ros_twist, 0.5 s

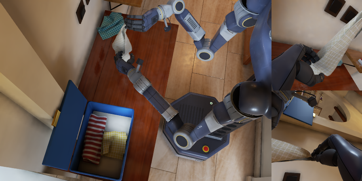R 574 -98 340, 97 12 -20, -5 95 30, 0, tips 14 46 125, 23 52 126, 2 47 126, -12 47 122, -28 49 110. L 575 -62 138, 6 -90 -44, -100 -7 1, 39, tips 15 -20 124, 21 -74 125, 4 -74 125, -13 -75 122, -28 -76 109. Base. Camera 401 558 1233, 7 -37 -93, -97 -23 2

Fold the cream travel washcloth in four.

right_twist: {linear: {x: 0.000, y: 0.000, z: 0.000}, angular: {x: 0.00, y: 0.00, z: 0.00}}
right_gripper: {position: 0.000}
right_thumb: {thumb_x: 0.000, thumb_y: 0.000, thumb_z: 0.000}
right_index: {index_x: 0.000, index_y: 0.000, index_z: 0.000}
right_middle: {middle_x: 0.000, middle_y: 0.000, middle_z: 0.000}
right_ring: {ring_x: 0.000, ring_y: 0.000, ring_z: 0.000}
right_little: {little_x: 0.000, little_y: 0.000, little_z: 0.000}
left_twist: {linear: {x: -0.003, y: -0.013, z: 0.001}, angular: {x: 0.00, y: 0.00, z: 0.00}}
left_gripper: {position: 0.039}
left_thumb: {thumb_x: 0.000, thumb_y: 0.000, thumb_z: 0.000}
left_index: {index_x: 0.000, index_y: 0.000, index_z: 0.000}
left_middle: {middle_x: 0.000, middle_y: 0.000, middle_z: 0.000}
left_ring: {ring_x: 0.000, ring_y: 0.000, ring_z: 0.000}
left_little: {little_x: 0.000, little_y: 0.000, little_z: 0.000}
cmd_vel: {linear: {x: 0.000, y: 0.000}, angular: {z: 0.000}}
